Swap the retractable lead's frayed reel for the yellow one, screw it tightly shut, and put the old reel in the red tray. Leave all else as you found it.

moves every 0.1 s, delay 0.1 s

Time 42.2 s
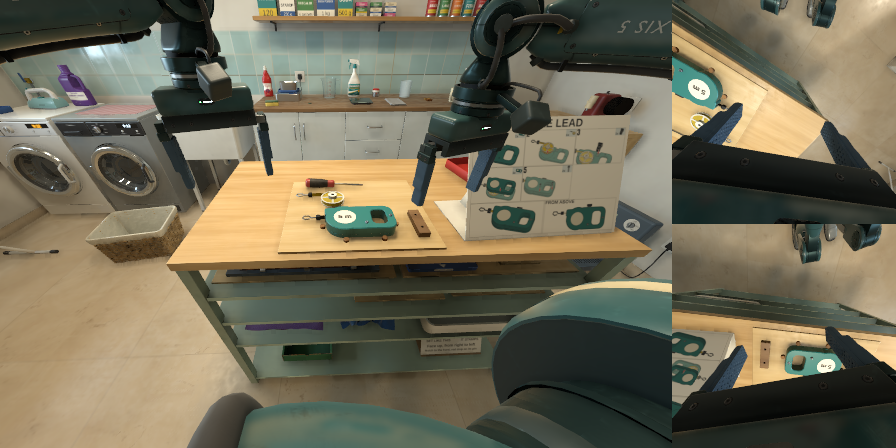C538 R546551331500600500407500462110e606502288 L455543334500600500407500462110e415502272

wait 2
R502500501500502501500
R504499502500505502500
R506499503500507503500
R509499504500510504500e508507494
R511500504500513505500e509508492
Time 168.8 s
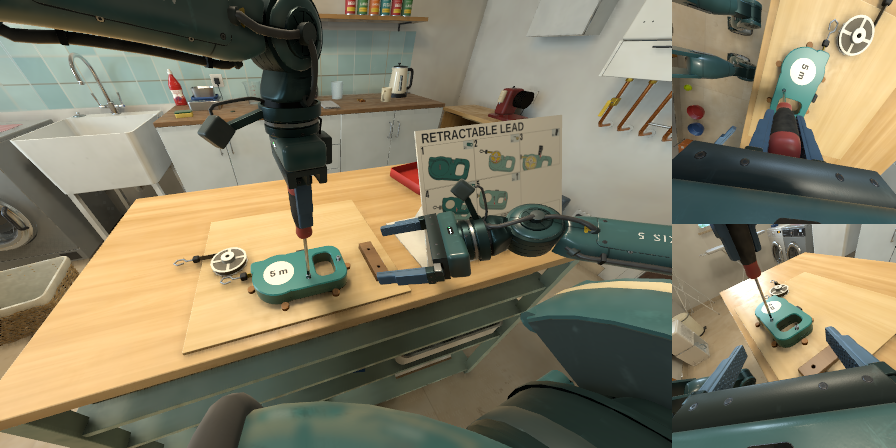C538 R517573320409538518519500598110e625535265 L485553320500600500463500593029e433489267

hold
hold
L500506499500523500500
L500506499500546500500
L499505499499555500500
L499505499499555499500
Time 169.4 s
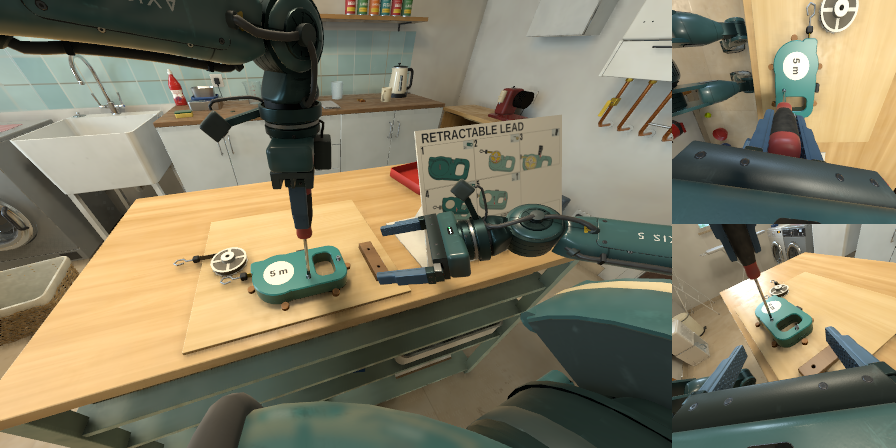C538 R517573320409538518519500598110e625535265 L485553320500600500506500600029e431491269

L499505499499556499500
L499505499499557500500
L499505499499557500500
L499505499499556500500
L499505499499556500500e494513507
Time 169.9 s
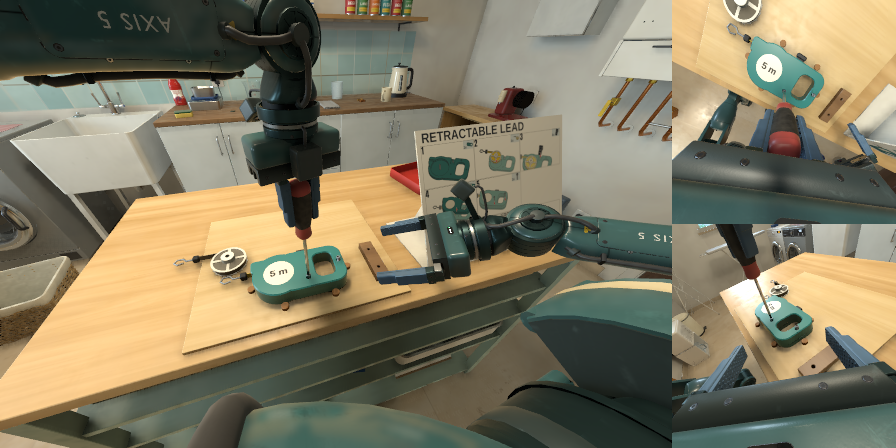C538 R517573320409538518519500598110e625535265 L485553319500600501589500545029e425498273

L499505499499556500500e495512506
L499505500499556500500
L498505500499556500500
L498505500499556500500
L498505500499556500500
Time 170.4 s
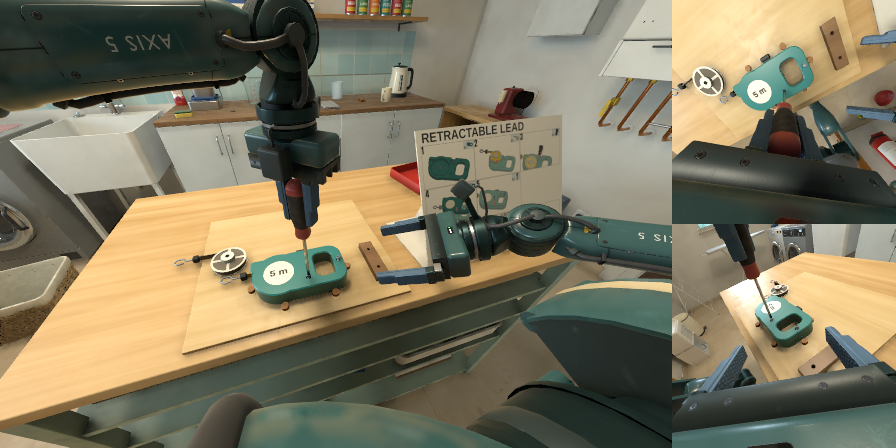C538 R517573320409538518519500598110e625535265 L484553319500600501578500438029e422506277

L499505500499556500500
L499505501499556501500
L499505501499557501500
L499504501499556500500
L499504501499556500500
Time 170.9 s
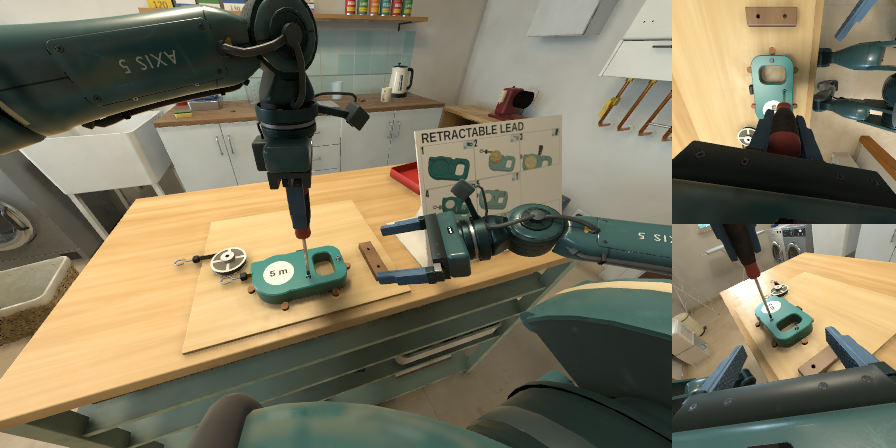C538 R517573320409538518519500598110e625535265 L484554320501600500485500401029e422513280

L499504500500556501500e501508504
L500505500500556501500e500507503
L500505501500556500500e501506503
R500500501 L500505501499556500500e501500500
L500504501500556501500e501501500
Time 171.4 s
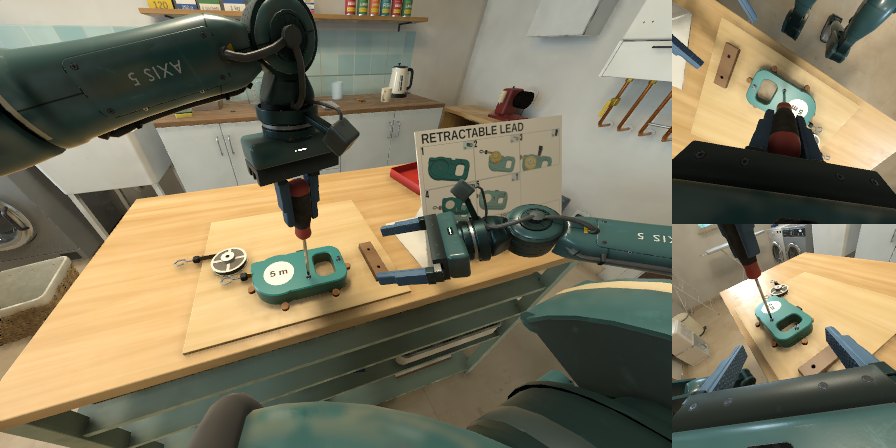C538 R517573320409538518519500598110e625535265 L484554320501600500411501454029e422516282

L500504500500556501500e501505502
L500505500500552500500e500500500
L500505500500533500500e500496499
Le499498499
L500504501499503501500
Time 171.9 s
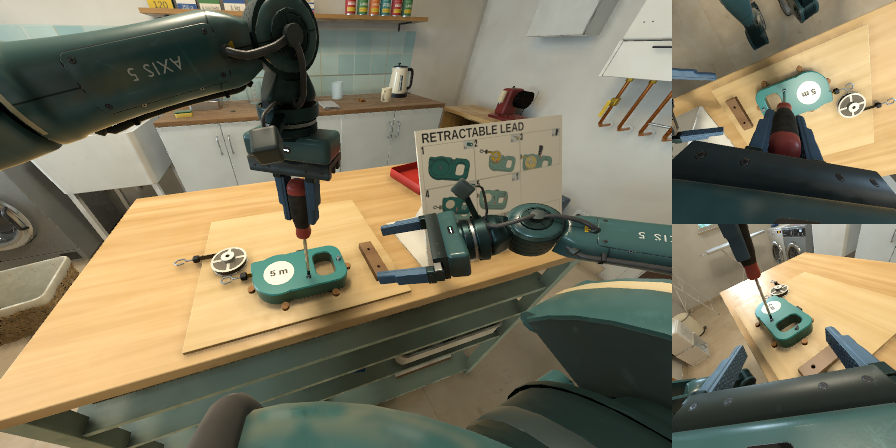C538 R518573320409538518519500598110e625535265 L485554320500600500405500532029e422514281

hold
L499504500500500500500
hold
hold
L500499501499496501500
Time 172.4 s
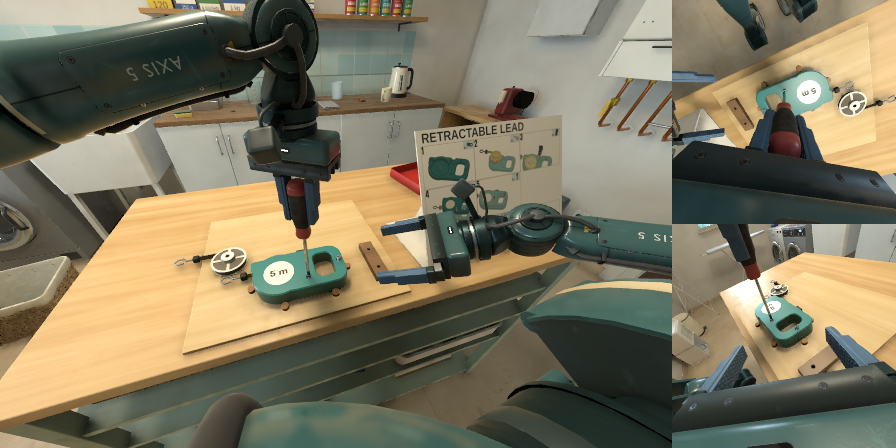C538 R518573320409538518519500598110e625535265 L485554320501600500406501533029e422514281

L500495501499489501500
L499494500500471500500
L499497499501454500500
L499499500500446501500
L499500500500444500500
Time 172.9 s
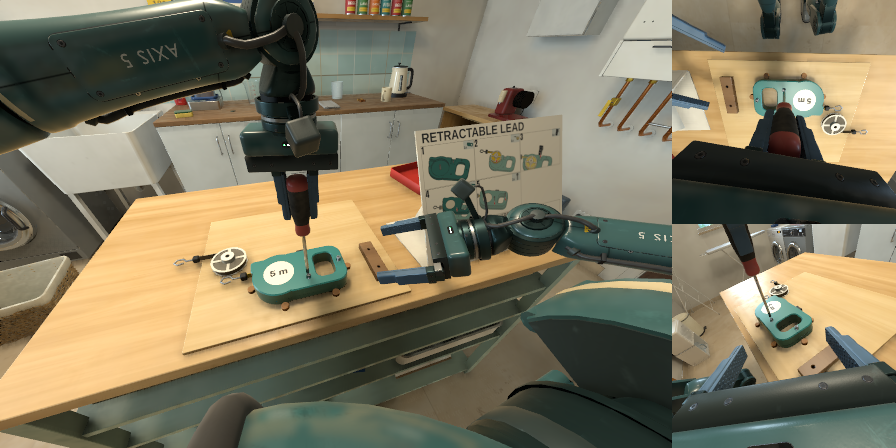C538 R518573320409538518519500598110e625535265 L484552320500600500404500472029e423511280

L499500500500444500500e500487494
L499500499500444500500
L500499499500444500500
L500500499500444500500
L499500500500444500500
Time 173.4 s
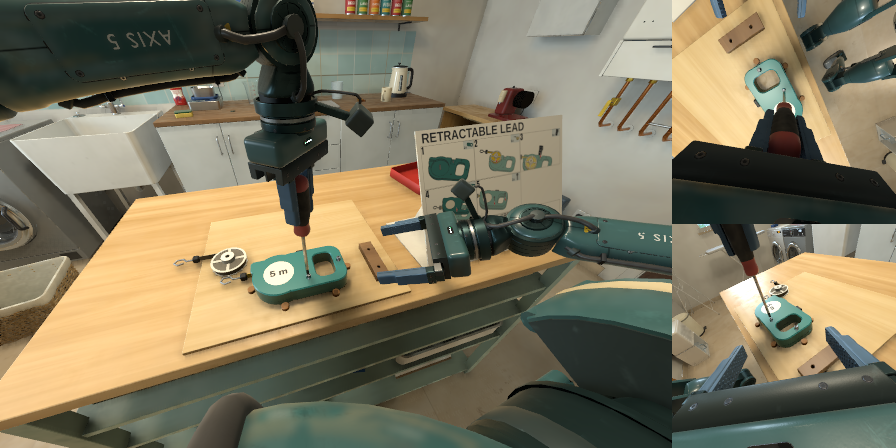C538 R518573320409538518519500598110e625535265 L484552319500600500467500406029e423506277

L500499500500444500500e504485492
L500500499500444501500
L500500499500444501500
L501500499500444500500
L501500499500445500500
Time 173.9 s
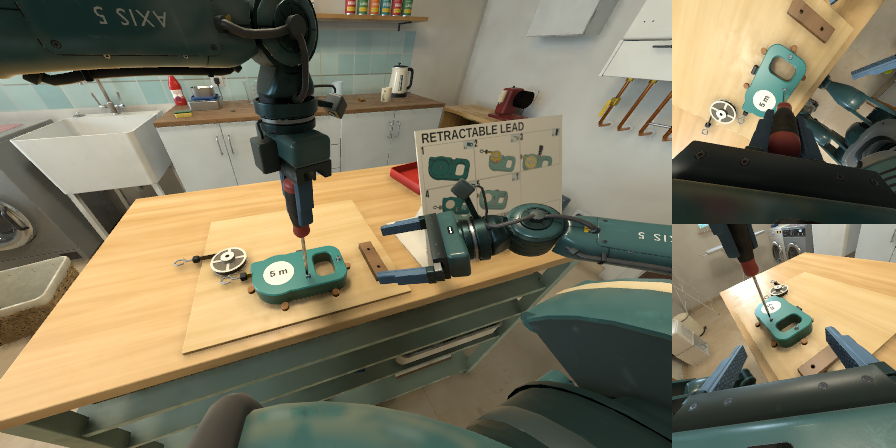C538 R518573320409538518519500598110e625535265 L484552319500600500573499432029e425498273

L501500499500444501500
L501500500500444501500e510484490
L500499500500444500500
L500499500500444500500
L501500500500445501500
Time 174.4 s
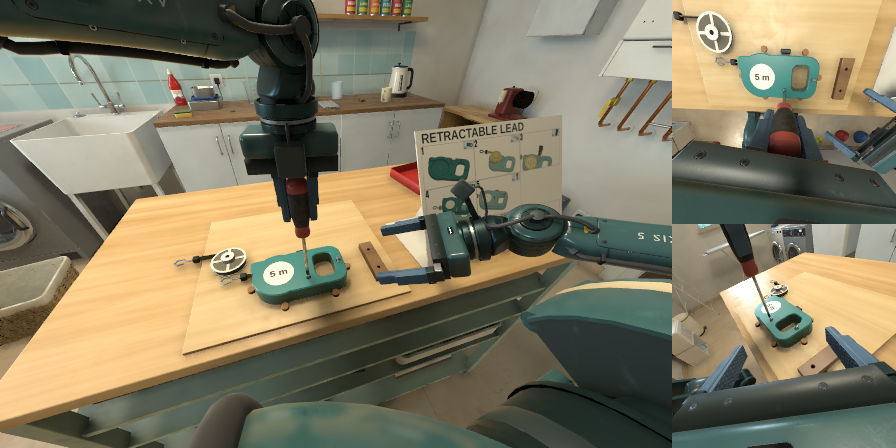C538 R518573320409538518519500598110e625535265 L484552319501600500598500520029e429491269

L501500501500444501500
L501500500500444501500e516486488
L500501500500448500500
L500504500500468500500
L500508500500489500500
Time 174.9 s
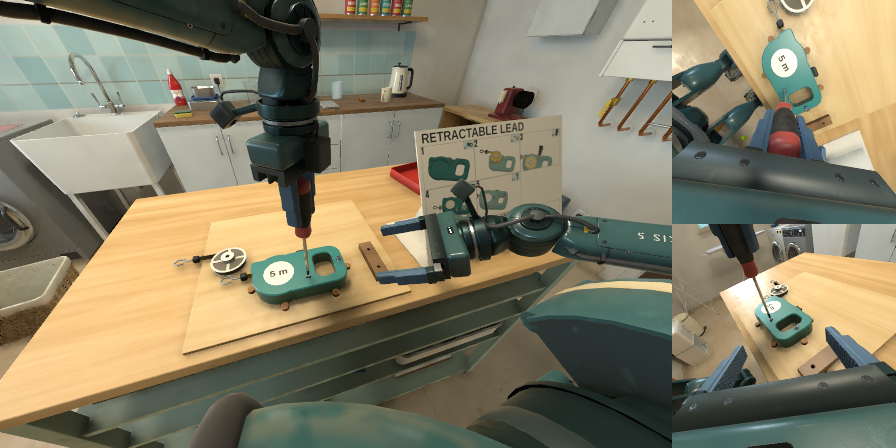C538 R517573320409538518519500598110e625535265 L485553319500600500537500593029e436485264

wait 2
L500505500
hold
L500505500499504500500
L500504499500524500500
L499504499500546500500
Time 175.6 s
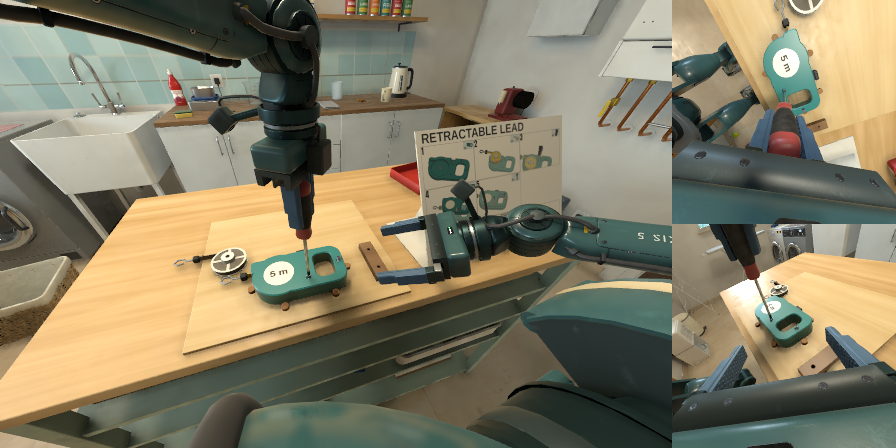C538 R518573320409538518519500598110e625535265 L485554320500600500539500592029e436485264

L499504499499556500500
L499504500499558500500
L499504499499558500500e488514510
L498504499499558500500e488514509
L498504499499559500500e488515510
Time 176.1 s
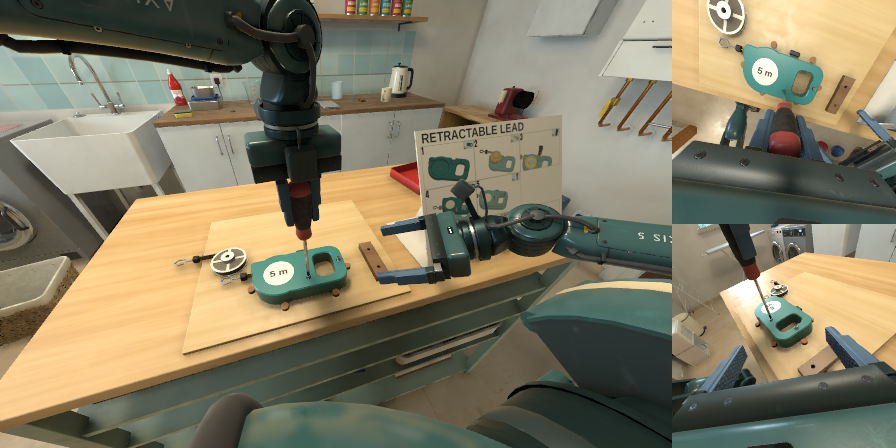C538 R518573320409538518519500598110e625535265 L485554319500600500597500526029e430491269

L498504500499559500500e489516510
L498504500499558500500e491517510
L498504500499558500500e492517510
L498504501499558500500e493516510
L499504501499558500500e495516509
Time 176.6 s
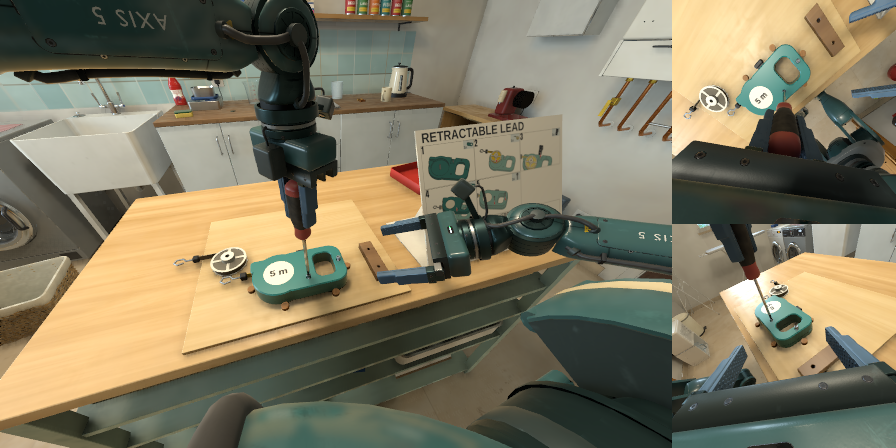C538 R518573320409538518519500598110e625535265 L484554319500600501568500427029e425498273

L499504501499558501500
L499504500500558501500
L499504501500558500500
L499504501499558500500
L499504501499558500500
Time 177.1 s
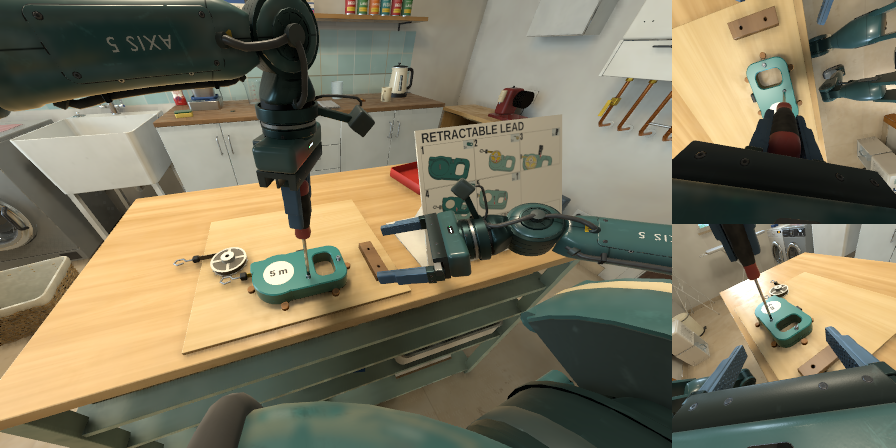C538 R518572320409538518519500598110e625535265 L484554320500600501469501405029e423506277

L499504501500558500500e499511506
L499504501500558500500e499510505
L500504501500558501500e500511505
L500504501500558501500e501512505
L500503501500553500500e499511504
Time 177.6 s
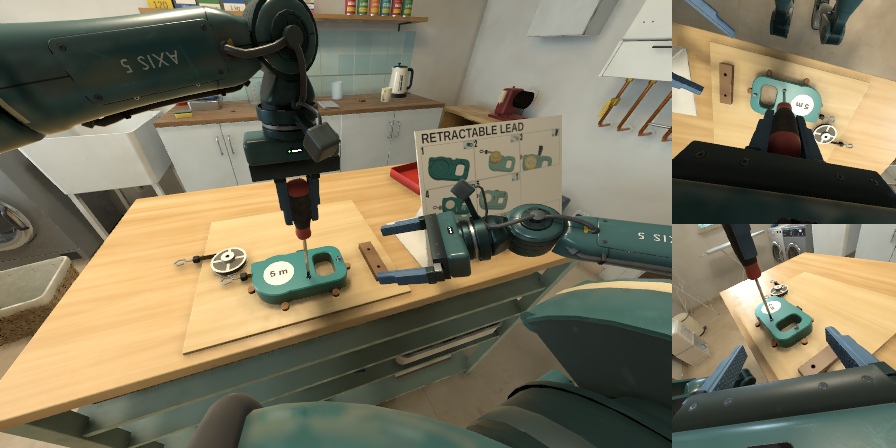C538 R518573320409538518519500598110e625535265 L485554320500600500402500482029e422512280

L499499500500531500500
L499495500500503501500
L499494501500474501500
L499496500500454501500
L499499500500446500500
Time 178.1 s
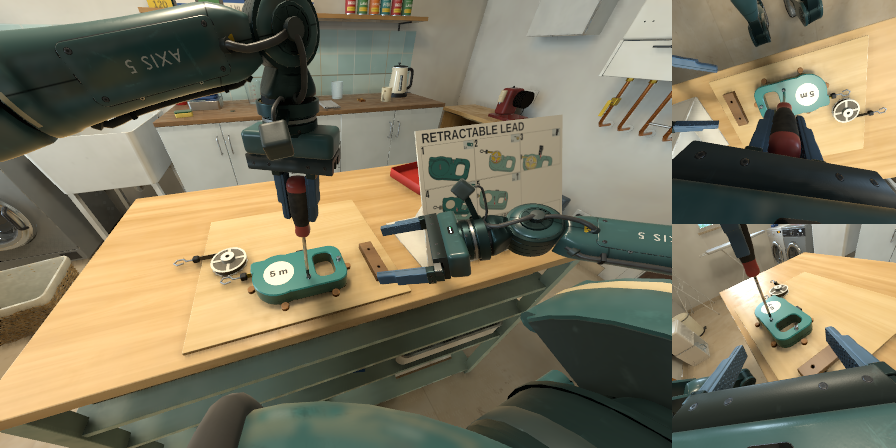C538 R518573320409538518519500598110e625535265 L484552320500600500401500512029e423513281

L499500500500445500500
L500500500500444500500e500488494
L500500499500444500500
L499500499500444500500
L499500500500444500500
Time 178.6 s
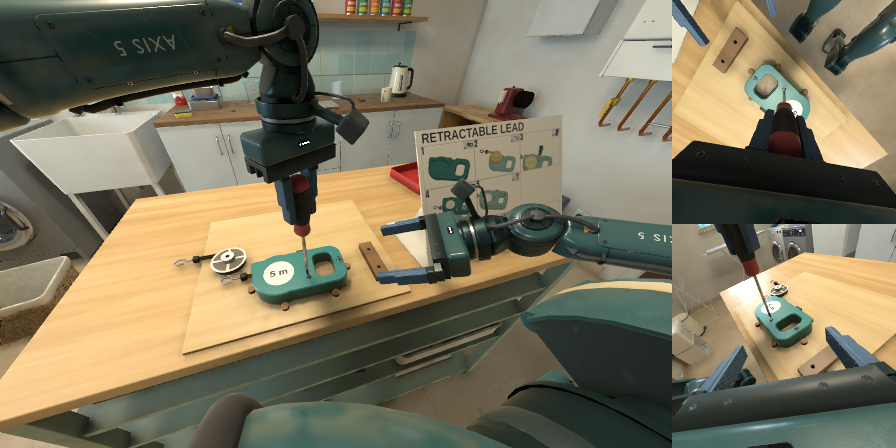C538 R518573320409538518519500598110e625535265 L484552320500600499439499421029e423507278

L500499499500444500500e503486493
L500499499501444501500
L500500499500444501500
L500500499500444500500
L501500500500444500500e506485491
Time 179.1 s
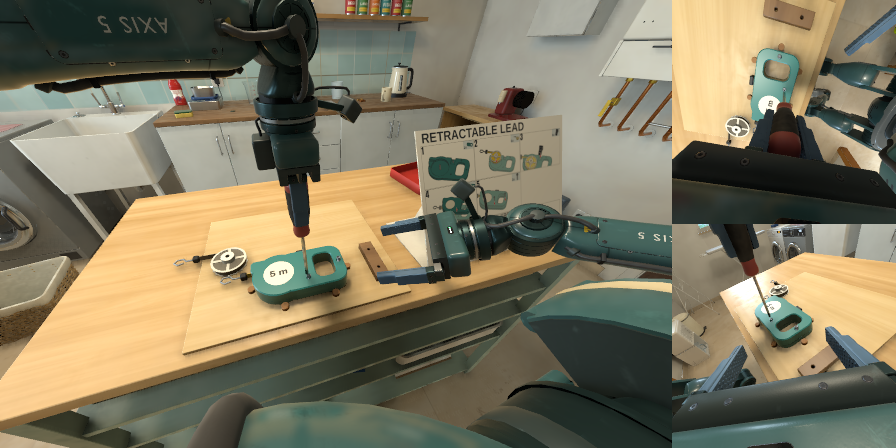C538 R518573320409538518519500598110e625535265 L484552319500600499539500408029e424500275

L501500499500444500500
L501500499500444501500
L500500500500444501500
L501499500500444500500
L501499500500444500500
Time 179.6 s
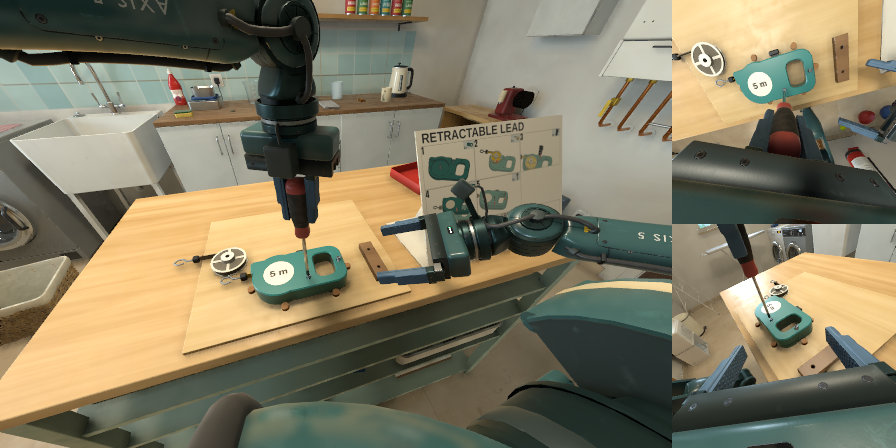C538 R518573320409538518519500598110e625535265 L484552319500600500599500489029e428493270

L501500500500444501500e514485489
L501500501500444501500
L500500501500444501500
L500501500500448500500
L500504500500468500500
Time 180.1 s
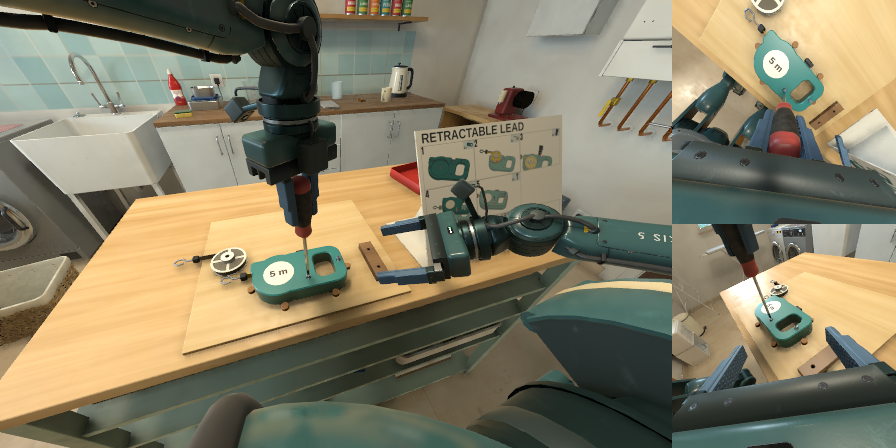C538 R518573320409538518519500598110e625535265 L485552319500600499559500581029e435486265

L500508500500489500500
hold
hold
hold
L500504499500524500500
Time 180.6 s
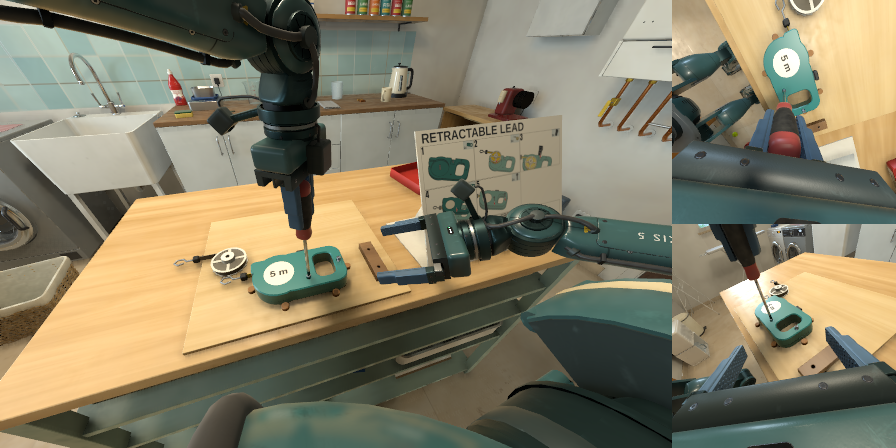C538 R518573320409538518519500598110e625535265 L485554319500600500533500594029e437485264

L499504499500548500500e489510509
L499504500499557500500e487513511
L499504500499558500500e486515512
L499504499499559500500e486515511
L498504499500558500500
